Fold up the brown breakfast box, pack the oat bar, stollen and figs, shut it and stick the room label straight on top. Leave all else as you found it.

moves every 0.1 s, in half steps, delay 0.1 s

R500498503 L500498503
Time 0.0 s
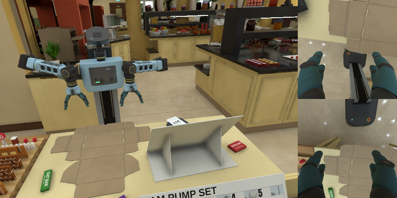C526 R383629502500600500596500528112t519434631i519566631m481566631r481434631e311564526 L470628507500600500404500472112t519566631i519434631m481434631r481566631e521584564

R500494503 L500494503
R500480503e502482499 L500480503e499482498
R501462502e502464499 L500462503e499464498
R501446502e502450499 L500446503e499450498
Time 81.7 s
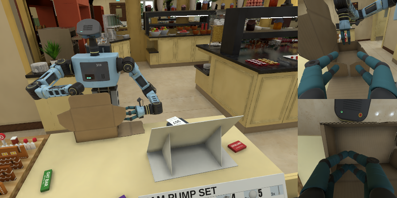C526 R400650482504600501598496518000t519496630i519508630m481510629r481498630e326604505 L459645495402510481483514598044t519530631i519470631m481471631r481529631e498642580

R507596503t500507497i500488495m500489496r500513493 L551526538456504479500
R500574503t500503499i500494498m500495499r500506497 L549526539456504479500
R498548501t500499500i500499500m500499500r500502499 L551526538456504479500
R498526504 L550526536457504481500
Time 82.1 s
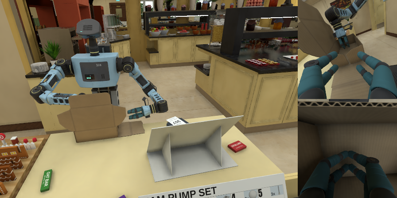C526 R403667482506600501598494518000t519496630i519508630m481510630r481498630e328612507 L468649501403516480488540591045t519531631i519469631m481469631r481531631e498641585

Rt500506497i500489494m500489494r500510494 L550526536457504481500
Rt500511494i500482490m500481490r500517489 L548528535457504481500
Rt500512495i500480490m500480490r500519489 L547530533456504479500
Rt500512495i500480490m500480490r500519489 L543536534456504479500
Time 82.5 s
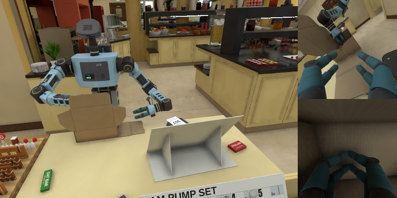C526 R403668482507600501598493518000t519497628i519508629m481510629r481499629e327612507 L477653507405521477495562578045t519531631i519469631m481469631r481531631e497640589

Rt500512494i500479489m500479489r500520488 L539540531456504479500e499494523
Rt500497503i500502502m500501502r500496503 L535546529459504480500e507486527
Rt500499503i500499502m500499502 L528552527459504480500e504488524
Rt500499502m500498501r500497502 L524558524459504480500e494496519
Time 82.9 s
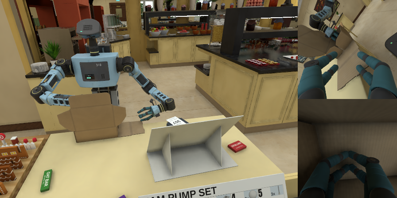C526 R403668482507600501598493518000t519497629i519508630m481510630r481499629e327612507 L484660513407526473505580560045t519531631i519469631m481469631r481531631e497639593

R498518501500500500500i500496500m500496500 L520564522456502479500r500506501e485504513
Ri500495500m500494500 L516566520457502481500
L515568521457502481500
Rt500499500i500497499m500495499 L514568520458504478500
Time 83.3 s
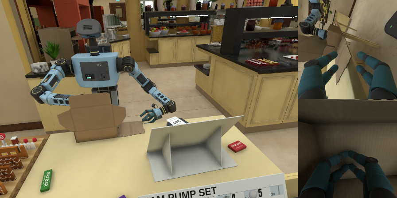C526 R403667482507600501598493518000t518496630i519508631m481510632r481497630e328612507 L488670517410528467515592537045t519531631i519469631m481469631r481531631e495639596

Rt500509496i500485492m500485492r500514493 L508568514461502479500
Rt500517491i500474484m500473484r500525484 L491564504469502483500
Rt500521487i500467477m500467477r500531477 L479554498478502489500
L481534497
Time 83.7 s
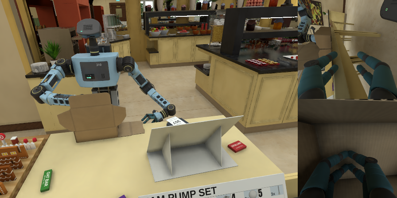C526 R403668482508600501598492518000t518496630i519507631m481508631r481497630e327612508 L490682520412530462526595515045t519531631i519469631m481469631r481531631e492641596

Ri500468478
Rr500530478
hold
hold
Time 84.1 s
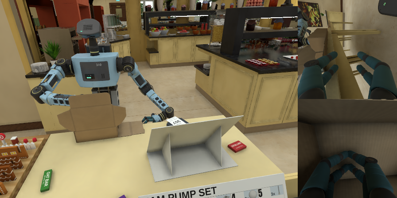C526 R404668482508600501598492518000t518497629i519506630m481507631r481498630e327612508 L487686519413530461528595509045t519531631i519469631m481469631r481531631e490642595

hold
hold
L498498497
L499498496
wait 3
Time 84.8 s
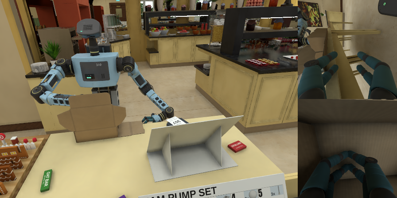C526 R404668482508600501598492518000t518497629i519506630m481507631r481498630e327612508 L487686519413530461529595510045t519531631i519469631m481469631r481531631e490642595

L478488493499500498500
L460474489496500498500
L462452487492500496500
L477434492491502494500
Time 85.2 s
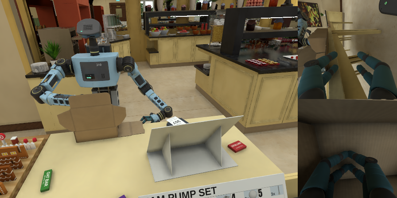C526 R404668482508600501598492518000t518497629i519506630m481507631r481498630e327612508 L484683518413530461530595509045t519531631i519469631m481469631r481531631e489642596

L487422492489506491500
L484418491486510488500m500499500
L476420487485512486500
L470424485488514486500
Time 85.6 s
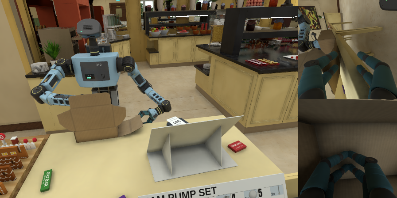C526 R404668482508600501598492518000t518497629i519506630m481507631r481498630e327612508 L481671516414533462536593501045t519531631i519469631m481469631r481532631e487641600

L464428476491516487500
L460434467494516487500
L456440455496514488500r500499500
L456446450502514489500
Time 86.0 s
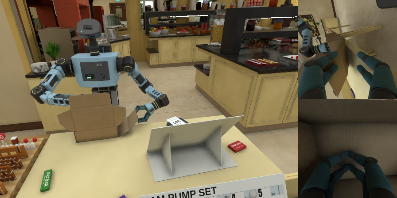C526 R404668482508600501598492518000t518497629i519506630m481507631r481498630e327612508 L475659512414539467543590493045t519531631i519469631m481469631r481532631e490640600

L452450448509512492500m500498500
L447454449514508492500m500498501
L442458452523504494500m500497501
L438462456529502492500
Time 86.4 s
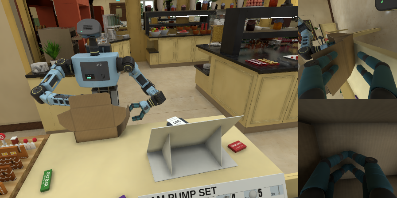C526 R404668482508600501598492518000t518497629i519506630m481507631r481498630e327612508 L467651504414545476548588495045t519531631i519469631m481469631r481531631e496640591

L433468459528500491500
L429474461524498486500
L424482468518498480500
L423490473512498475500
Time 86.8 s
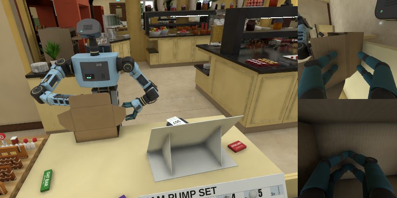C526 R404668482508600501598492518000t518497629i519506630m481507631r481498630e327612508 L456646497417554484553584509045t519531631i519469631m481468631r481531631e501639580

L430502480508500470500
L442512487506500464500
L455518492506500459500m500498500
L467520494506500457500
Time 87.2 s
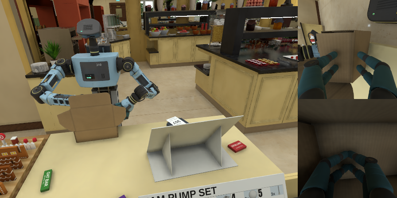C526 R404668482508600501598492518000t518497629i519506630m481507631r481498630e327612508 L445646494429569487568572513045t519531631i519469631m481469631r481531631e504637569

L477518494508500455500
L482516495510500454500m500498500
L486514498510500454500m500499500
L486516498508500455500m500501500e495480430
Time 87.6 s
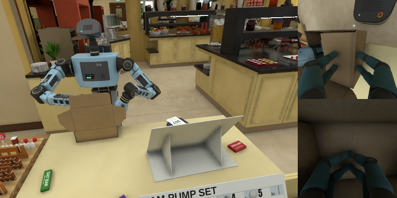C526 R404668482508600501598492518000t518497629i519506630m481507631r481498630e327612508 L442650493450586491584551516045t519531631i519469631m481467631r481531631e505634559

L489520498507500454500e495474430
L489524498507500454500t499500501i500499501e494470429
L491534497508500455500e488470433
L491544497509500457500e485474440
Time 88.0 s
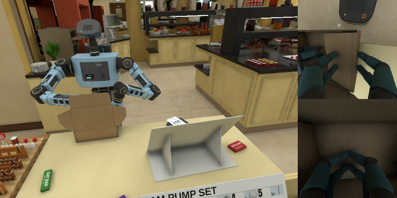C526 R404668482508600501598492518000t518497629i519506630m481507631r481498630e327612508 L441653493474597495595526518046t519532631i519469631m481468631r481532631e504630547

L493554497506500467500e487480458
L497558500503500476500m500501500e491492477
L498544501t500499499e495500493
L498524501501500494500
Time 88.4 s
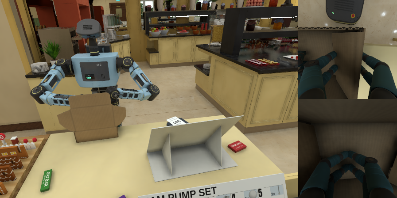C526 R404668482508600501598492518000t518497629i519506630m481507631r481498630e327612508 L440662493493600499598507518048t518532632i519468632m481468631r481532631e502627539

Li500501499
Lt501499500
Li500502499
hold
L500504500t500501500i500500501r500495500
L504508499t500499500r500499500
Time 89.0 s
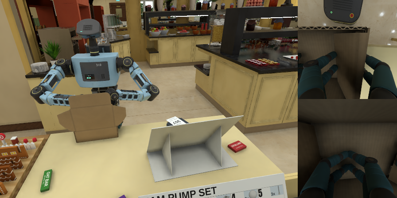C526 R404668482508600501598492518000t518497629i519506630m481507631r481498630e327612508 L440664493494600499598506518047t519531631i519468631m481468631r481532631e502627538

L507514500500500497500t500490498i500514497m500514497r500487497
L508516501t500481495i500528491m500528492r500474492
L508514501t500477492i500536486m500535486r500466486
L506508501i500524490m500525489
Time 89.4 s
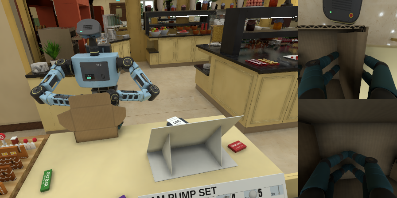C526 R404668482508600501598492518000t518497629i519506630m481507631r481498630e327612508 L441665493496600499598505519030t519525630i519478629m481478629r481525630e502627539

L503506500t500485495i500516494m500517493r500473489
L502502499500500503500i500511496m500513495r500477490
L499500498t500488496i500510496m500511495r500477490
L499498498t500485495i500513495m500514494r500474488
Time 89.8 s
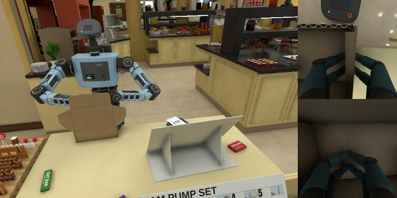C526 R404668482508600501598492518000t518497629i519506630m481507631r481498630e327612507 L444666493496600499598504519006t519515627i519493625m481493625r481515627e504627540

L500498500500500503500t500485495i500514495m500515494
L500498500501500504500i500514494
L503498500i500515493m500516492
L503498500500502503500i500516492m500517491r500476487
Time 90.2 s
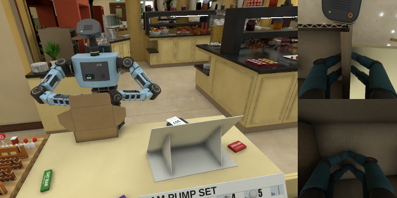C526 R403668482508600501598492518000t518497629i519506630m481507631r481498630e327612508 L444666493494600499598506519004t519512627i519492627m481492627r481512627e505626541

L503498500
L503498500498500501500
hold
hold
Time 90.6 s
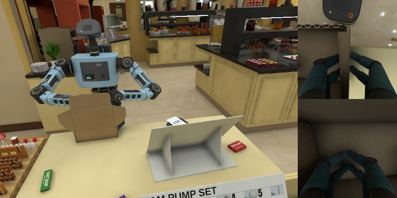C526 R403668482508600501598492518000t518497629i519506630m481507631r481498630e327612508 L445666493493600499598507518004t519511627i519491627m481491627r481511628e506626542

hold
hold
R501482504
R504444509e502474489
R504400517e500456483
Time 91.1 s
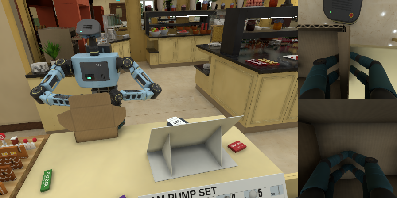C526 R403668482508600501598492518000t518497629i519506631m481507631r481498630e327612507 L445666493493600498598508519004t519511627i519491627m481491627r481511628e506626543

R497376527
R477378523494500502500
R459392514488502501500 L499500498
R438414499481504501500 L504500478500502500500
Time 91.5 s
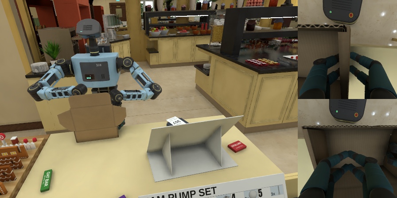C526 R403650485507600500598493518000t518497629i519506631m481507631r481498630e326605505 L445666493493600498598508519004t519511627i519491627m481491627r481511628e506626543

R422430486477506502500 L508502455
R405436476472508502500t500514492i500476485m500476485r500523485 L514502436500504500500
R392434468467510501500t500508496i500485492m500485492r500514492 L519504426
R384432466464512501500t500501499i500495497m500495497r500504497 L520504427m500519489
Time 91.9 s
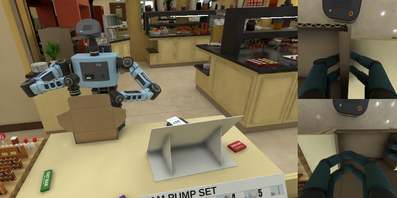C526 R392636483507599487599495516000t518497629i519506631m481508631r481498630e315599507 L446666487492600499598508517004t519511627i519491627m481491627r481510628e505625540

R381432466462512502500t500499500i500498498m500498498r500501499 L520506437
R381430466462512502500r500501499 L514506461
R384432466463512504500 L509504482
R396438470468510503500i500497499
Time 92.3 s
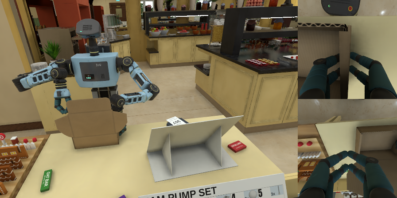C526 R372625477506594465599497510000t518494630i519508630m481509630r481496630e298594517 L449666476492600499598508516004t519511627i519491627m481491627r481510628e502624535

R412448476472508502500m500497499
R443466484481506501500 L503506500500500500500
hold
hold
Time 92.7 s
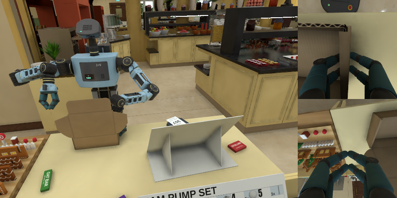C526 R356615472503586450600499505000t518494630i519508630m481509630r481496630e287590528 L450666476492600499598508516004t519511627i519491627m481491627r481510628e502624535

hold
hold
L501504502
Lt500494497i500508496m500510495r500488494
Ri500496499 Lt500499500i500499500m500500499r500499500
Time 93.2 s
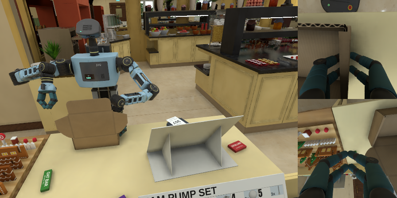C526 R355615471503586448600499504000t518494630i519508630m481509630r481496630e287590529 L450666475492600499598508516004t519511627i519491627m481491627r481510628e502624535

R501498502 Lt500502500i500498500m500498500r500502500
Lt500504500i500497500m500497500r500504500
Rm500496499 Lt500509501i500491501m500492501r500509501
Rr500503499 L500502503t500510502i500488502m500488502r500511502
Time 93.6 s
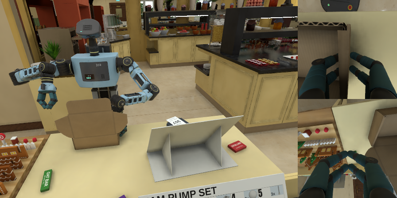C526 R355615471503586449600499504000t518494630i519507631m481509630r481496630e287590529 L450667475493600499598508516010t519514628i519488628m481487628r481513628e502624535

Lt500508503i500490503m500490503r500509503
Lr500506502
Rt500502499 Lt500502501i500497501
hold
L500498500500502497500t500501500r500501500
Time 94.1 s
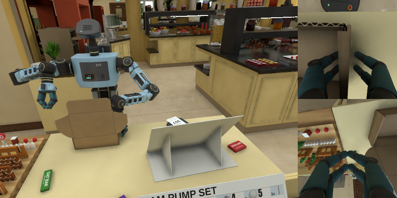C526 R355615471503586449600499504000t518494630i519507631m481509631r481496630e287590529 L450667475492600499598508516031t519524631i519476631m481476631r481524631e502624535

Li500499500m500499500
L501496502500502497500
L500496503500502497500
Lr500501500
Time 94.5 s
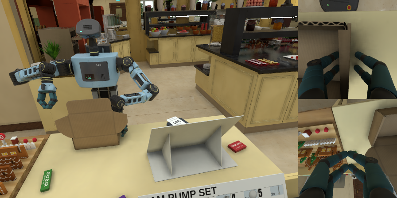C526 R355615471503586449600499504000t518494630i519507631m481509631r481496630e287590529 L450667475494600499599506515033t519525631i519476631m481475631r481524631e501624534

L501498502500502497500
L501492502
L501478502499502496500
L500452500
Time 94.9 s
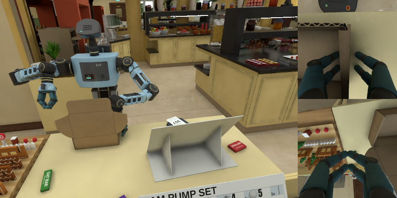C526 R355615471503586449600499504000t518494630i519507631m481509631r481496630e287590529 L450666475495600500599505514033t519525631i519475631m481475631r481525631e501624534

L498420501501500494500e505458469
L502402499502500489500e508434455
L505402494503500481500e503420444
L508424490502500479500e496432452
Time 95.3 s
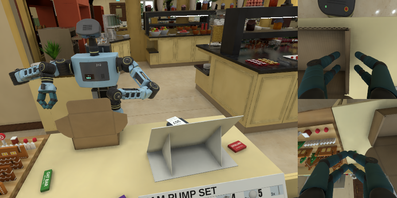C526 R355615471503586449600499504000t518494630i519507631m481509631r481496630e287589529 L450653475500600500599500514033t519525631i519475631m481475631r481525631e502618530

L505454494e493458469
L503480498e494480485
hold
hold
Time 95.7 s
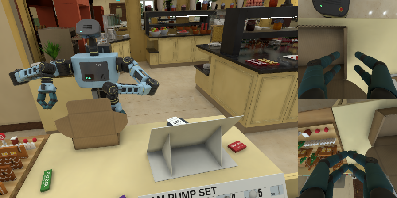C526 R355615471503586449600499504000t518494630i519507631m481509631r481496630e287590529 L451645474508600501599492514033t519525631i519475631m481475631r481525631e501609524

hold
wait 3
L501500504
hold
hold
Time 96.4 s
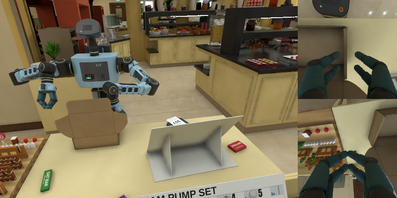C526 R355615471503586449600499504000t518494630i519507631m481509631r481496630e287590529 L451646474508600501599492514033t519525631i519475631m481475631r481525631e501609524

hold
Lt500496500i500504500m500504500r500496500
hold
Lt500496500i500504500m500504500r500496500e502490496
Re502492499 Lt500496500i500504500m500504500r500496500
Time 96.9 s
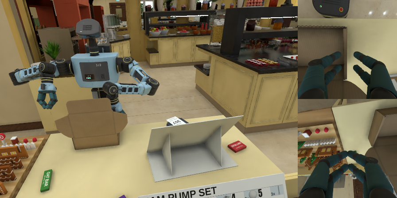C526 R355615471503586449600499504000t518494630i519507631m481509631r481496630e287590529 L451646474508600501599492514027t519521631i519478631m481478631r481522631e502609524

Lt500496500i500504500m500504500r500496500
Lt500496500i500504500m500504500r500496500
Lt500496500i500504500m500504500r500496500
Lt500496500i500504500m500504500r500496500
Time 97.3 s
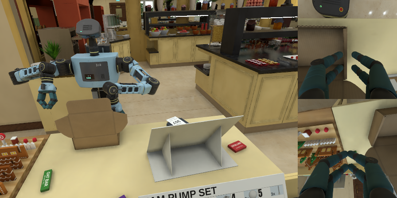C526 R355615471503586449600499504000t518494630i519507631m481509631r481496630e286589529 L451646474508600501599492514018t519517631i519483631m481482631r481518631e502608524

Lt500496500i500504500m500504500r500496500
Lt500496500i500504500m500504500r500496500
Lt500496500i500504500m500504500r500496500
Lt500496500i500504500m500504500r500496500
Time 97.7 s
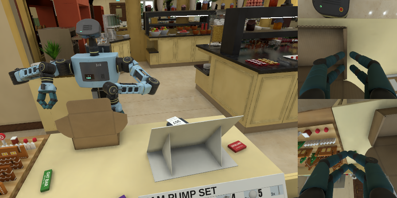C526 R355615471503586449600499504000t518494630i519507631m481509631r481496630e286589529 L451646474508600501599492514008t519512631i519487631m481487631r481513631e502608524

Lt500496500i500504500m500504500r500496500
Lt500496500i500504500m500504500r500496500
Lt500496500i500504500m500504500r500496500
Li500504500m500504500r500496500
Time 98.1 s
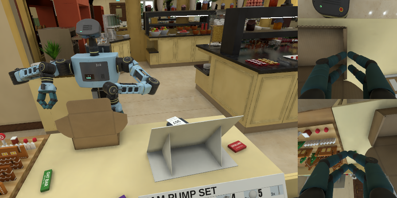C526 R355615471503586449600500504000t518494630i519507631m481509631r481496630e286589529 L451646474508600501599492514000t519507631i519492631m481492631r481509631e502608524

Li500504500m500504500r500496500
Lt499497499i500505498m500505498r500496498
L501500502t499496499i500506498r500495498e500494497
Lm500505498e505486497
Lt500496498
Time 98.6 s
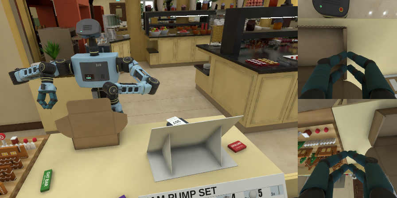C526 R355615471503586449600499504000t518494630i519507631m481509631r481496630e286589529 L451646474508600501599492514000t518506631i519493631m481494631r481507631e502607524

L501500502500500500500i500506497e505484497
Lr500495498e503486498
hold
Rm500496498 L500502503i500505498e503484498
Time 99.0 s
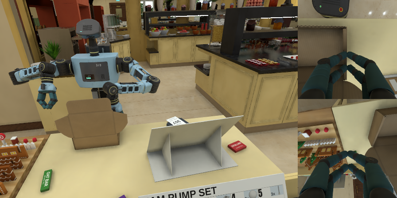C526 R355615471503586449600499504000t518494630i519507631m481509631r481496630e286589529 L451646474508600501599492514000t518505631i519493631m481494631r481507631e503605523

L500512503t500497499e504488499
L502522503r500496498e504490499
Rr500504499 L501530502m500504498
Rm500496499 L502536503i500504498
